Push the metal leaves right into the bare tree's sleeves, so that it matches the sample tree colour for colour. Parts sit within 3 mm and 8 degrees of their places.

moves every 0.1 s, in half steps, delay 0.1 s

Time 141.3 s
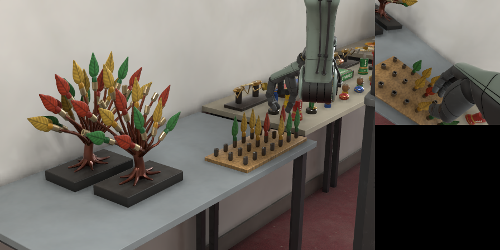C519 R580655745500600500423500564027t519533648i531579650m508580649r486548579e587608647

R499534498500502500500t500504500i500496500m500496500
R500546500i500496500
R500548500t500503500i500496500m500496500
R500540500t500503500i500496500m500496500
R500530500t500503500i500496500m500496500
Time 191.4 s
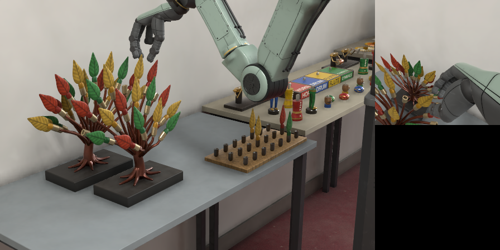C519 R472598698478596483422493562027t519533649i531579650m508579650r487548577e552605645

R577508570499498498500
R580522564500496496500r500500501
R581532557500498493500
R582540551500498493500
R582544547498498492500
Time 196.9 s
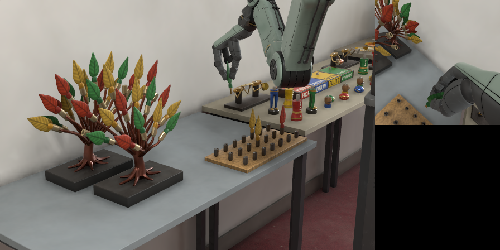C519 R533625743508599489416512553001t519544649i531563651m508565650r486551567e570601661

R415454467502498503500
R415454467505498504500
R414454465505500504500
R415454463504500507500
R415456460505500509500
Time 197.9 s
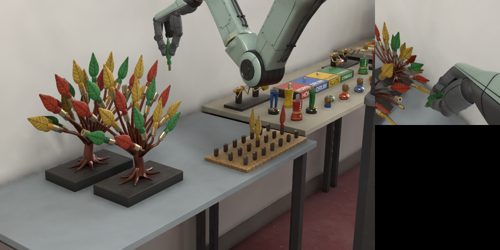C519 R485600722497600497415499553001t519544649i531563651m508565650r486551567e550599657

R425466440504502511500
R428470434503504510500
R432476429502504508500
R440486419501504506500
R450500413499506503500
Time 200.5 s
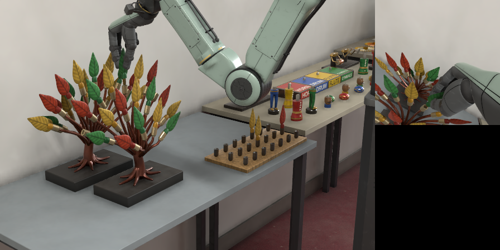C519 R457600680495600502430495571001t519544649i531563651m508565650r486551567e540604633

R502510499
R500510500t502511497i498493497m500496499
R500512500
R500512500
R500510500
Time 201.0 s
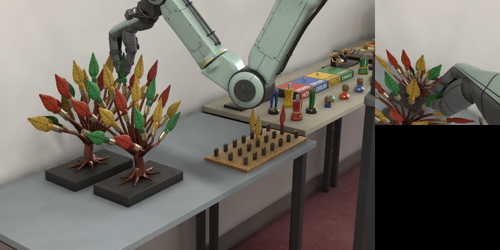C519 R457604680495600502430495571001t519544649i531563650m508565650r486551567e542605632

R500510500
R500510500
hold
hold
R502504499t502507498i499496499m500497499
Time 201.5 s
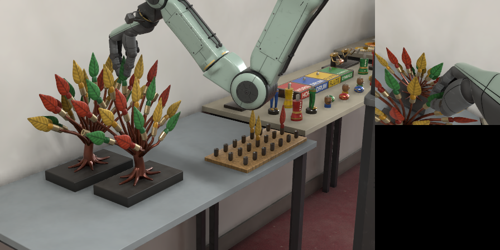C519 R457606680494600502430495571001t519544649i531563650m508565650r486551567e543605631

Rt500502500i500499500m500499500
Rt500499500i500500499m500501500
Ri500501500
Rt500499500i500501500m500501500
Ri500501500m500501500
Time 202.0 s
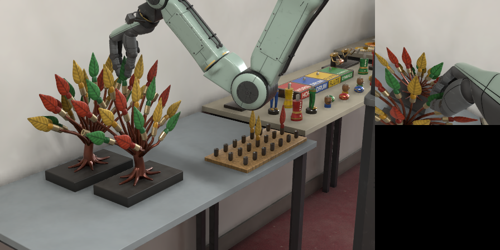C519 R457606680494600502430495571003t519543649i531564650m508566651r486551567e543606631

Rt500496500i500503500m500504500
Rt500495500i499507500m500506500r500498505
R500492500t500500499i499503500m500501500r500497507
R500472500t500498500i500504500m500502500r500497508
R503452505t500495500i500506500m500505500r500499507
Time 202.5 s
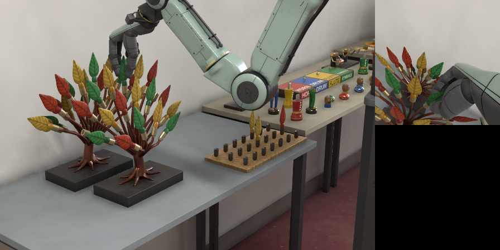C519 R457606680495600502430495571013t519539649i531570650m508571651r487549572e543606631

R514442520497496499500t500491500i500509499m500509499
R527440537495490499500t500494500i500507500r500501503
R544450562493488497500t500498500i500504500
R558464577492488495500r500500501
R565486582493488492500
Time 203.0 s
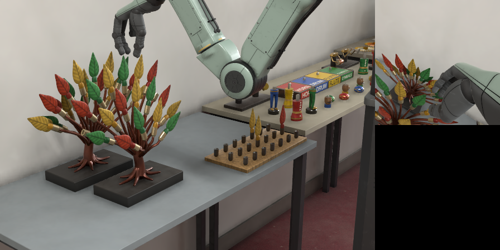C519 R463591688495600499426497567028t519532649i531579650m508580650r487549579e537600641

R569506580495490491500
R570522575494492490500
R571532572494492490500
R572540569494494490500
R574542565494494490500
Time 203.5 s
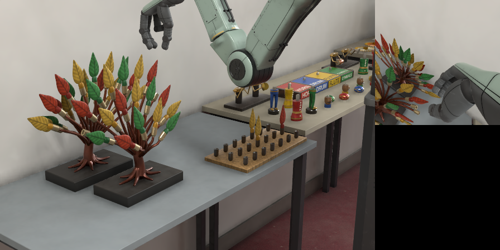C519 R482594709504600492420508559028t519532649i531579650m508580650r487548580e544598655

R575544563492494491500
R575546560490496492500
R576548557491496493500
R576548557493496497500
R578548556495498499500
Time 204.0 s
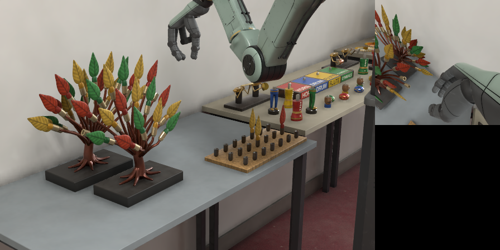C519 R504606727512598484418519554028t519532649i531579650m508580650r487548580e554597663

R580548555495498499500
R580548552
R579548551498500501500
R583550548498502504500
R583548548
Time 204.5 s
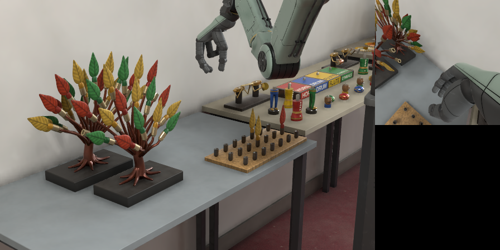C519 R526620742513597479417522551028t519532649i531579650m508580650r487548580e565597668

R584548547502502503500
R584548547506502506500
R585548545508504505500
R584546543508504505500
R586546542510506506500
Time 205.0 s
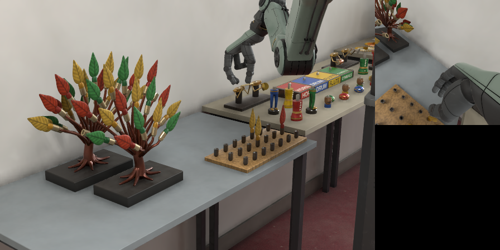C519 R549634755507598480417517553028t519532649i531579650m508580650r487548580e576595671

R586546542512508504500
R587548541514508503500
R586546539516508504500
R583542537516508504500
R575538532515510502500
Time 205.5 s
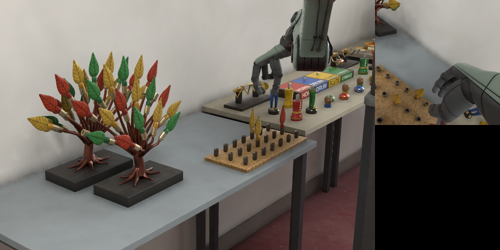C519 R573647767501600490420507560028t519532649i531579650m508580650r487548580e588593674

R557528524513508499500
R534518514511506498500
R516508507
R503502501
hold
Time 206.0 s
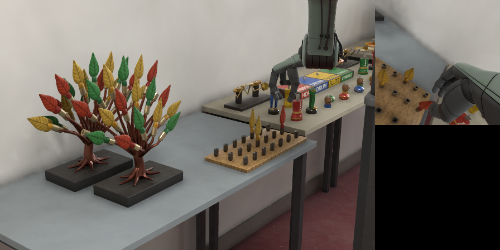C519 R587654774500600500424500565028t519532649i531579650m508580650r487548580e594592674

hold
R498522501t500503500i500497500m500498500
R495544503499498498500t500506500i500495500m500496500
R495558503i500495500m500496500
R499562503t500505500i500495500m500495500
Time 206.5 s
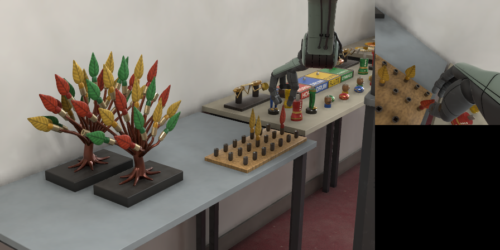C519 R586659774500600499424501565023t519535649i531577650m508578650r487548580e593591675

R500556500t500505500i500495500m500496500
R499540498t500505500i500495500m500495500
R500520500t500505500i500494500m500495500
Rt500505500i500494500m500495500
R500500500t500505500i500494500m500495500
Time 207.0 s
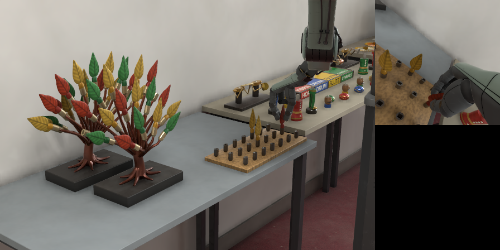C519 R586672774501600499423501564007t519543649i531569650m508570650r487548580e594588679

Rt500500499i500499499m500495500
R499496498t500503499i499497499m500499500
R499478498t501507498i499496499m500499499r500500499
R496458498498500501500t501512497i499494499m500499499r500500497
R484444489492502507500t501513496i499494498m499496498r500500496
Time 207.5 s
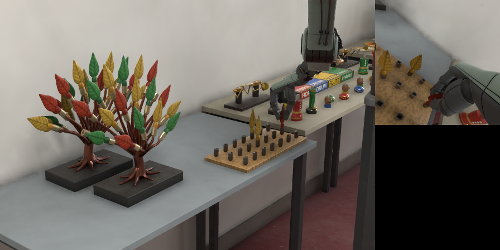C519 R586670774501600500424501564002t519544649i531565650m508567650r487548579e594589678

R468438477485504514500r500500496
R452440466478504518500m499495497r500500497
R438444458475502520500t502511497r500500497
R428448454474500518500r500501497
R427452455475498517500
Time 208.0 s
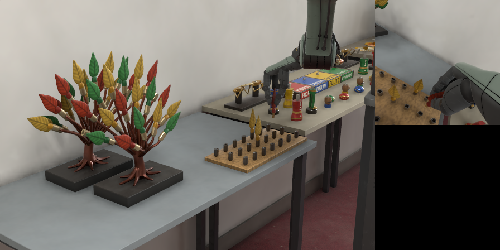C519 R575654766488598485425501566001t519546649i531565650m508567650r487548574e591592674

R422456456480498517500m500495498r500501497
R419460458482498517500
R415462460484496516500r500501497
R415462460486496515500
R415464460486498515500
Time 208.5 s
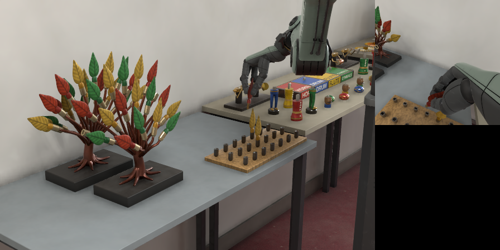C519 R553642753475591468424501565001t519546649i531565650m508567650r487550569e585596670

R415464460488498514500r500501499
R415464460489496513500
R416466457489496513500
R416464457489498513500
R416464457491498512500
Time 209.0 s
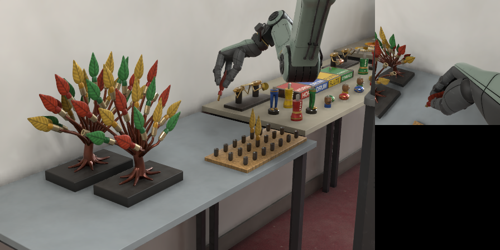C519 R529631741465584458422499562001t519546649i531565650m508567650r487551567e578599665

R416466457491498512500
R418466456491500512500
R418468453493502511500
R418470453493502511500
R421472454492504510500
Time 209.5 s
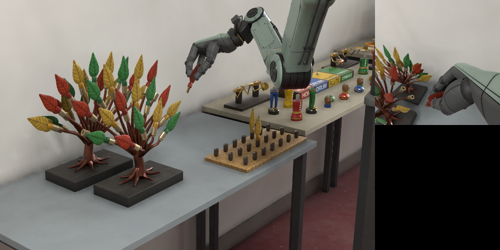C519 R505621729457576451422496562001t519546649i531565650m508567650r487551567e571602659

R427478455491506508500
R445488463493508504500
R464496475495508503500
R483498487
hold
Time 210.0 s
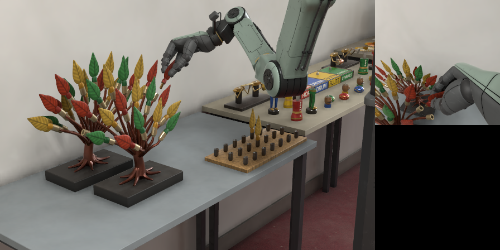C519 R487616718450570449425496567001t519546649i531565650m508567650r487551567e566605651

hold
hold
hold
hold
R500500500499502498500
R499504498496504498500
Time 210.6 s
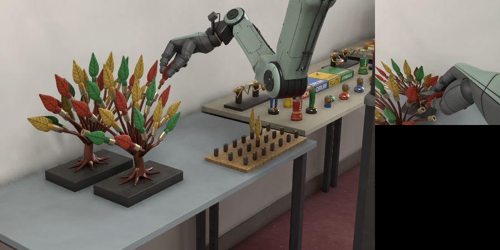C519 R487616717450570449426496567001t519546649i531565650m508567650r487551567e566606651

R497508495493504497500
R499508494495504496500
R499506494495504496500
R496506493495506496500
R496508493496504498500
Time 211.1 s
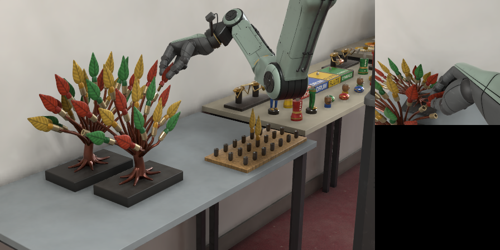C519 R486618716450569448428501570001t519546649i531565650m508567650r487551567e566606649

R496510493
R496508493
R496508493
R494508494
R494508494
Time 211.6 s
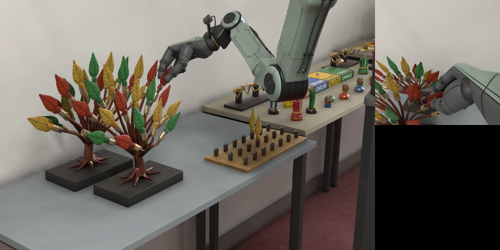C519 R485620714450569447430503571001t519546649i531565650m508567650r487551567e566607647

R494508494
R496508493
R496506493
R494506494
R494508494
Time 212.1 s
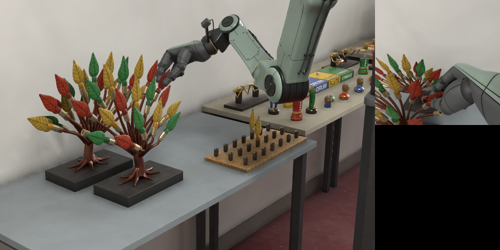C519 R484622712450569447430503571001t519546649i531565650m508567650r487551567e566607646

R497506495
R498504497
hold
hold
R498504497t501506499i499496499m500497499
